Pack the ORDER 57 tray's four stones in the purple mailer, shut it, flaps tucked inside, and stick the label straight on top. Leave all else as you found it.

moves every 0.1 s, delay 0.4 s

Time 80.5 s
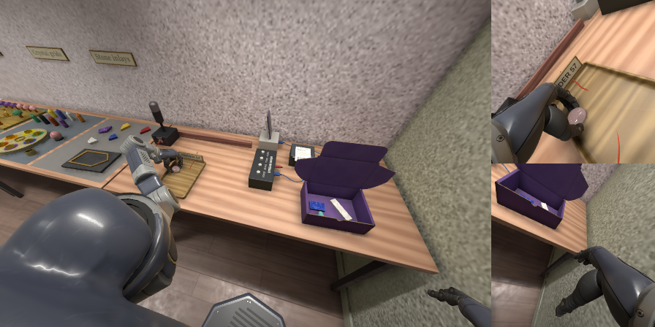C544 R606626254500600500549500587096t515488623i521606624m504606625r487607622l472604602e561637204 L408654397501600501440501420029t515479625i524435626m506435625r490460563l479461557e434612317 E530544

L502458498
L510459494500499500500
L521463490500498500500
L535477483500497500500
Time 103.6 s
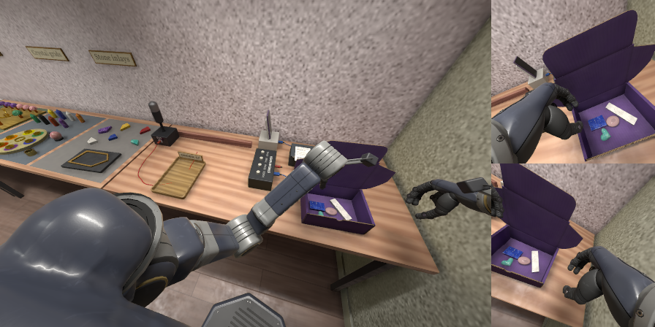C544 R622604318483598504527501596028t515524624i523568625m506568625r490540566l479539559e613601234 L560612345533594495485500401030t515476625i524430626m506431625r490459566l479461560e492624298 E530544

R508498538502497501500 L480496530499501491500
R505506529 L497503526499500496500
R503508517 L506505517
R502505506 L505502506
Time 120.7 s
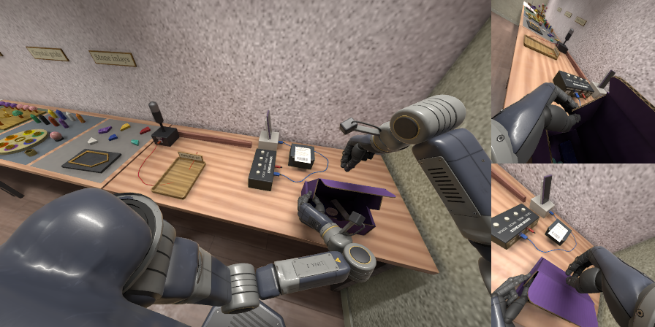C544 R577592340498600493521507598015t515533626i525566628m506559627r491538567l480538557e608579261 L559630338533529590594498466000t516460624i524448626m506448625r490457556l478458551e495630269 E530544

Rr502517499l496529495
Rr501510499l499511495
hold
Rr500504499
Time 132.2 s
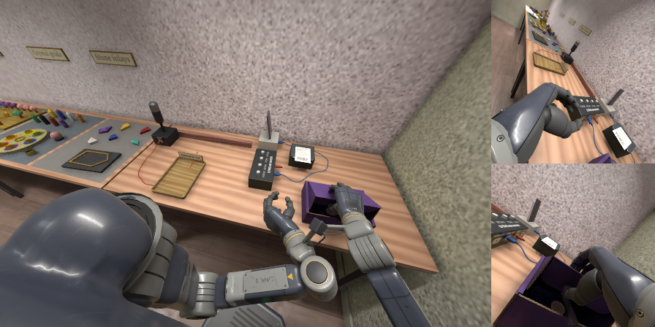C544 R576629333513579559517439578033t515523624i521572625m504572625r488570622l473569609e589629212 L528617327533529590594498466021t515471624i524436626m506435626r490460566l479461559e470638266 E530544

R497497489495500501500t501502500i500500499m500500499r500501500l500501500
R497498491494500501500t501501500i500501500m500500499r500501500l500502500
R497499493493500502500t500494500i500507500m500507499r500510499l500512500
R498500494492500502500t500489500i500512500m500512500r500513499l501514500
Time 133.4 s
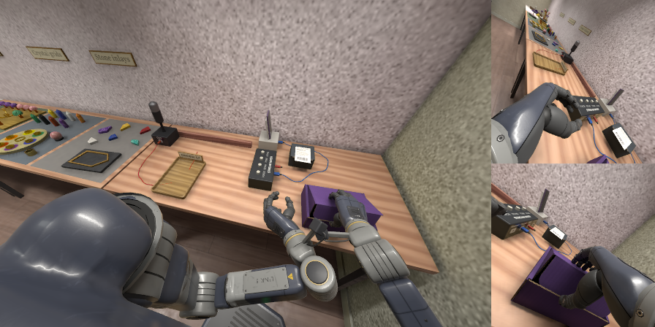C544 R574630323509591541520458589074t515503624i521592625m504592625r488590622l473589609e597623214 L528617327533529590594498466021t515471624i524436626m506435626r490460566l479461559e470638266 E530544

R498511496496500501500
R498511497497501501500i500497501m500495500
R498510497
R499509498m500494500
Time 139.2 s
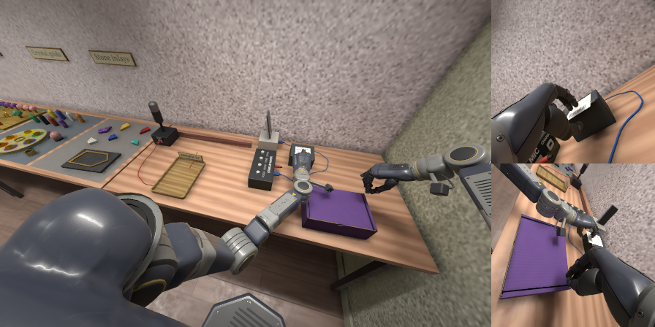C544 R611623340500600501425499566000t515541624i522551625m505549625r488551622l472590609e615579251 L567639396518567572484574435030t515476624i523431626m506431626r490460566l479461559e493626291 E530544

hold
Lt500495500i500507500m500506500
Lt500496500i500507500m500506500
Lt500496500i500507500m500506500
Lt500496500i500507499m500506499
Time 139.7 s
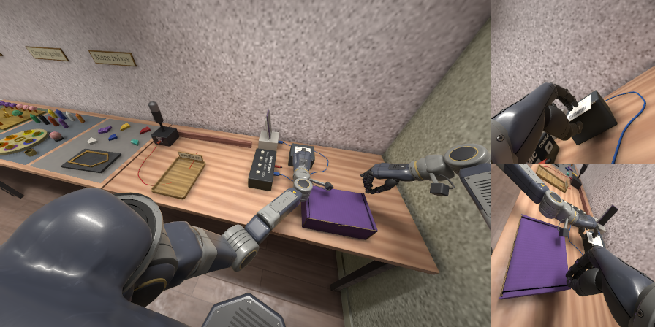C544 R611623340500600501425499566000t515541624i522551625m505549625r488551622l472590609e615579251 L567639397518567572484574435025t515474624i523434626m506433626r490460566l479461559e493626291 E530544

Lt500496500i500507499m500506499
Lt500496500i500506500m500505500
Lt500495500i500501500m500504500
Lt500494500i500500499m500504500
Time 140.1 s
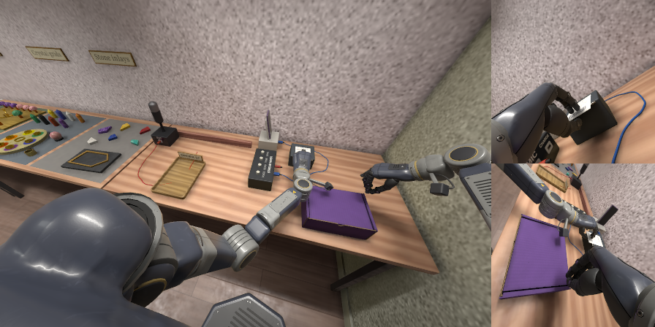C544 R611623340500600501425499566000t515541624i522551625m505549625r488551622l472590609e615579251 L567639397518567572484574435012t515468624i523443626m506440626r490460566l479461559e493626291 E530544

Lt500494498i499505498m500501499
Lt501491497i499507497m500503498r500500498l500500498
Lr500500497
Ll501500497
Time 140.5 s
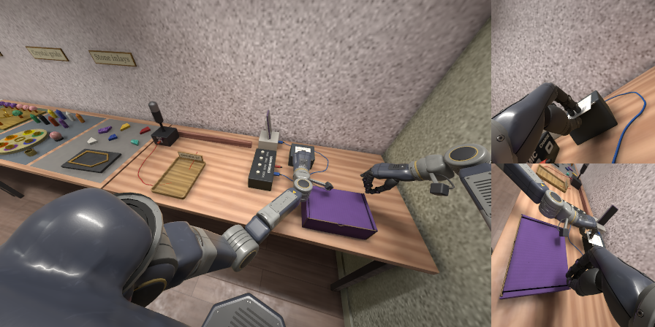C544 R611623340500600501425499566000t515541624i522551625m505549625r488551622l472590609e615579251 L567639397518567572484574435006t515467625i524447627m506445626r490460566l479461559e493626291 E530544

Lr500500498l501499498
Lt501492497m500504498r500499498l500499498
Ri499497499 Lt501491497i498507498r500499498l500499498
L499498498t501490497m499505498r500499497l500500498
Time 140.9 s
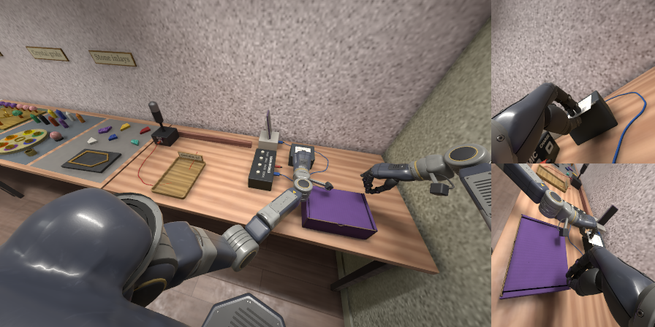C544 R611623340500600501425499566000t515541624i522551625m505549625r488551622l472590609e615579251 L567639397518567572484575435004t515465624i524447626m506445625r490460563l478461558e493626291 E530544

L498492493t501490497i498508497l500499498
L497483489t501490497i498509496m499505498r499499497l500499498
L496473484t500490497i497512495m500507497l500499498
L495464486
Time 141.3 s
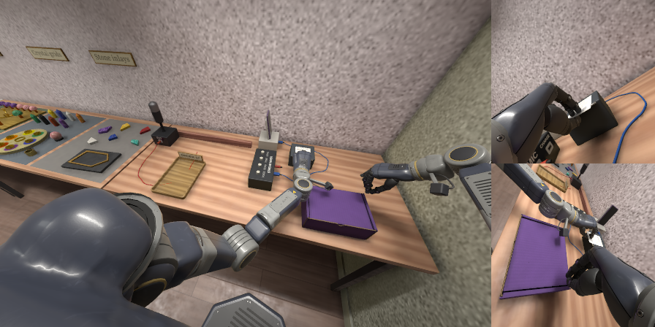C544 R611623340500600501425499566000t515541624i521551626m505549625r488551622l472590609e615579251 L567638397518566573484575435002t515464624i524447626m507446625r490459561l479460555e493626291 E530544

L496460490i498507498r500499498l500499498e508498493
Ri500498499 L499459487m499505498
L504462476501500500500t501490496
L509472463502499500500i497507497
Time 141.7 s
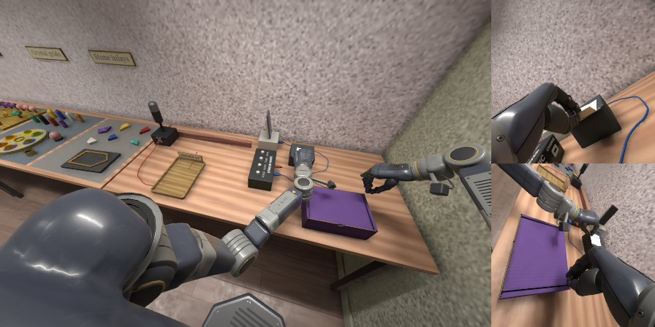C544 R611623340500600501425499566000t515541624i521551626m505549625r488551622l472590609e615579251 L566630392518567572484574435000t515461623i524451625m506448624r490458558l478459553e493627287 E530544

L512487453503499499500
L514497447503499499500
L515500447503499499500
Ri500497499 L516500447504499499500
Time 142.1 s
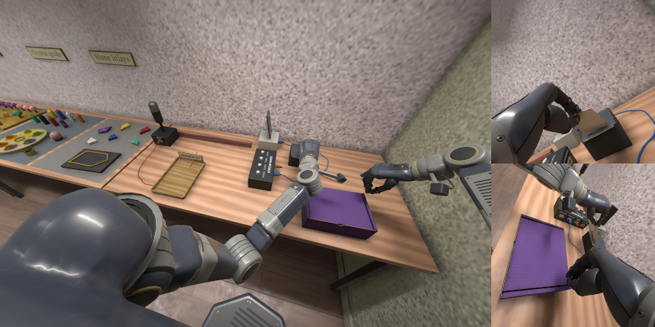C544 R611623340499600501425499566000t515541624i521551625m505549625r488551622l472590609e615579251 L567613384518566573484575436000t515461624i524452625m506449624r490457556l478458551e495627282 E530544

L516500447503499499500
L515500447503499499500
L515499447503499500500
L513502453502499500500
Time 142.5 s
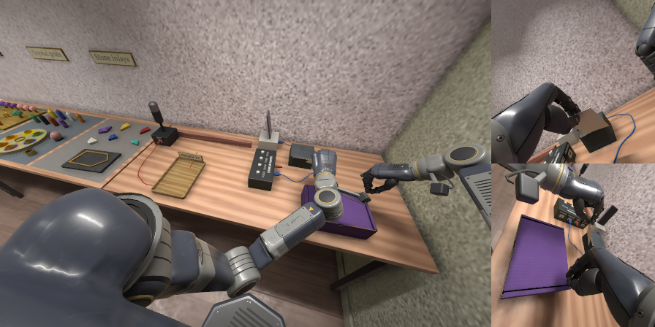C544 R611623340500600501425499566000t515541624i521551625m505549625r488551622l472590609e615579251 L574611361518562576486578439000t514461623i523451625m506449624r490457556l478458551e494630275 E530544

Ri499497499 L510506465502499499500
L505507479
L501503492
hold
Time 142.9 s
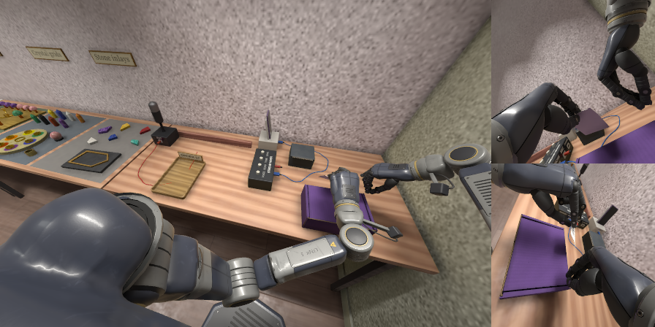C544 R611623340500600501425499566000t515541624i522551625m505549625r488551622l472590609e615579251 L582611338517559579487581443000t514461623i523451625m506449624r490457556l478458551e496629270 E530544

hold
hold
hold
hold
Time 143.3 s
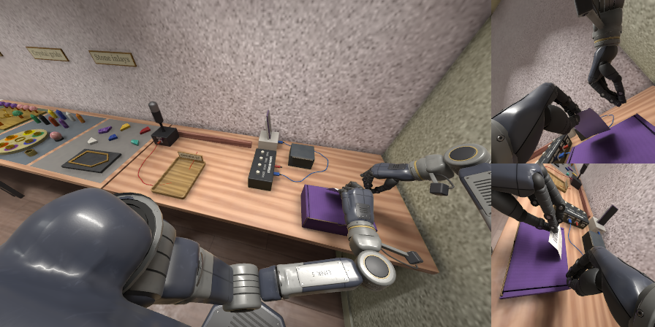C544 R611623340500600501425499566000t515541624i521551625m505549625r488551622l472590609e614579252 L584614331517557580489582444000t514461623i523451625m506449624r490457556l478458551e496629269 E530544

hold
L499503500499496496500
L499507500498492492500
L499511500499494494500
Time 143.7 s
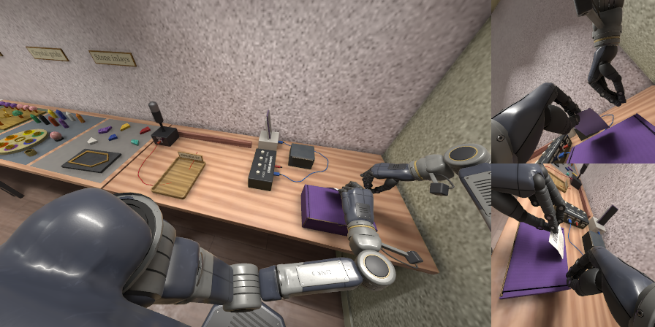C544 R611623340500600501425499566000t515541624i521551625m505549625r488551622l472590609e615579251 L584614331517557580488582444000t514461623i523451625m506449624r490457556l478458551e496629269 E530544

L499514499
L498515496
R496499500 L497514494
R485500501t500503499 L497514492
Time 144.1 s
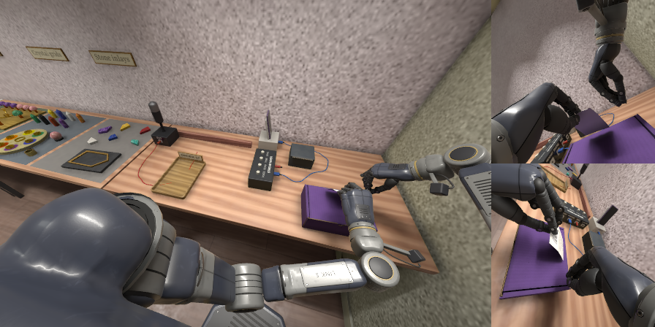C544 R611623340500600501425499566000t515541624i521551625m505549625r488551622l472590609e615579251 L584616331515558580498581442000t514461623i523451625m506449624r490457556l478458551e499628269 E530544

R474502503i500498499 L497514491
R467503505e499502502 L496513491
R464503506e498501504 L497513492
R464503506 L497514492
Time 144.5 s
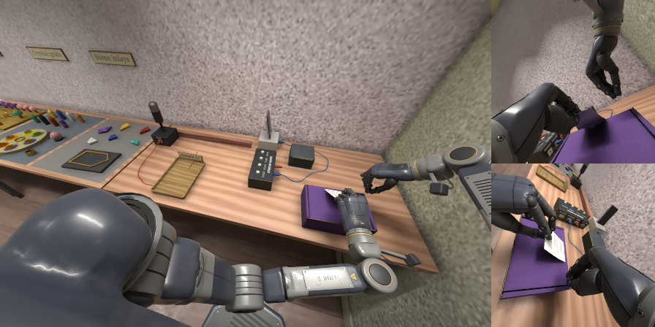C544 R610623341500600501425499566000t515541624i521551625m505549625r488551622l472590609e615580251 L584623330515557581499582442000t514461623i523451625m506449624r490457556l478458551e497629268 E530544

R467505505 L497514493
R477511503 L498508496
R488515501
R496510500i500497499 L499499499
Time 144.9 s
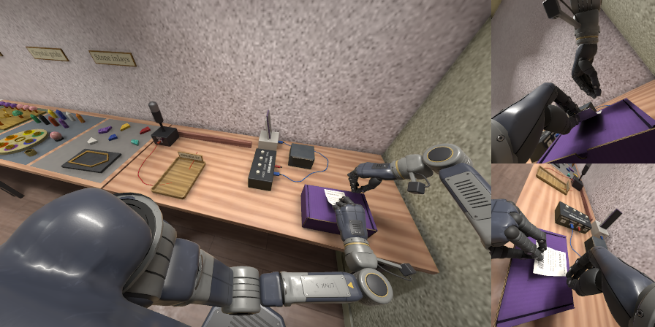C544 R596624343500600500425499566000t515541624i521551625m505549625r488551622l472590609e614582252 L583629326515557581499582442000t514461623i523451625m506449624r490457556l478458551e496629267 E530544

hold
R499499499 Lt502491497i498507497
hold
hold
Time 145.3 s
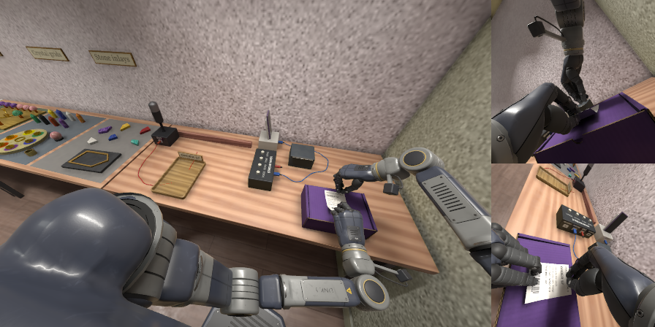C544 R588630344500600500425499566000t515541624i521551625m505549625r488551622l472590609e612585252 L583632325515557581499582442000t514461623i523451625m506449624r490457556l478458551e495630267 E530544

hold
R499506500
R499512500
R498513499
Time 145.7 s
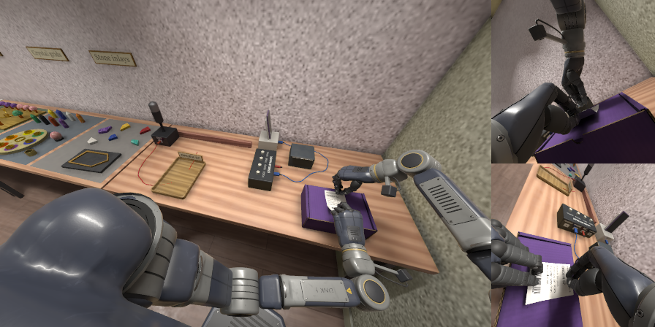C544 R588630344500600501425499566000t515541624i521551625m505549625r488551622l472590609e612585252 L583632325515557581499582442000t514461623i523451625m506449624r490457556l478458551e495630267 E530544

R498509499
R499507499
R499507499 Lt501493498i499506498m500503498
Lt500498499i500502499m500501499
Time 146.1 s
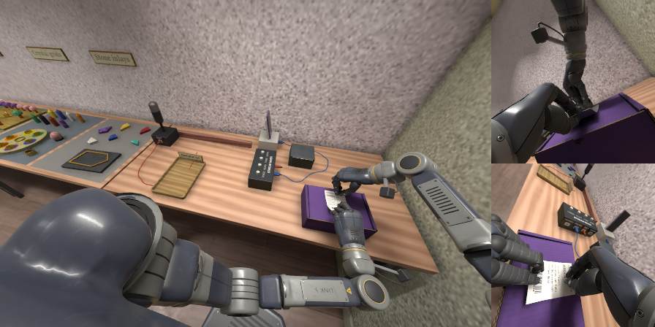C544 R588633344499600501425499566000t515541624i521551625m505549625r488551622l472590609e612587252 L583632325515557580499582442000t514461623i523451625m506449624r490457556l478458551e495630267 E530544

Rt501509498i499495499 Lt500501500i500499500m500499500
Rt502514496i499492498m500498499 Lt500502500i501494501m500497500
Rt502514495 Lt500502500i501492502m500496501
Lt500503499i500493501m500495500
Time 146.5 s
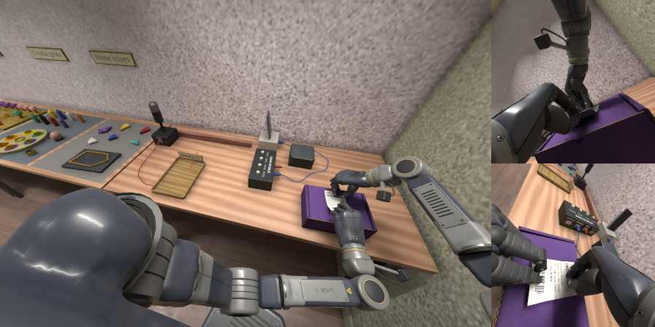C544 R588636344499600501425499566000t515541624i521550625m505549625r488551622l472590609e611588252 L583632325515557581499582442000t514462624i523451625m506449624r490457556l478458551e496630267 E530544

Rt502511496i499493497 Lt501509500i500485501m500490501r500501502l501502502
Rt502512496i499492497 Lt501511501r500502506l500501503
Lt502510501i501490500r500501504l500501504
Rt502513495 Lt502507501i501495499r500501503l500501503
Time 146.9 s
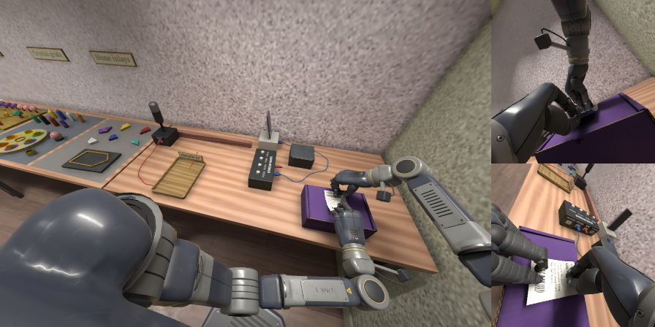C544 R588635345499600501425499566000t515543624i521550626m504549625r488551622l472590609e611588253 L583632325515557581499582442002t514465624i523450626m506446624r490457556l478458551e496630268 E530544

Rt502511496i499493497 Lm501499500r500500502l501503504
Ll501502503
L499498500t501501500r500500502l501500504
Rt502512495 L499497501t501500500r500500502l500500502
